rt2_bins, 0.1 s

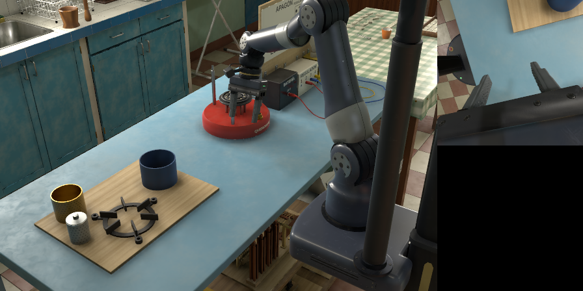R 482 -102 223, -3 31 -95, 100 4 -1, 71. Base. Camera -332 1063 970, 53 -67 -51, -80 -60 -4

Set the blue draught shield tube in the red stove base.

0 142 143 120 133 127 103 90 128 128 128
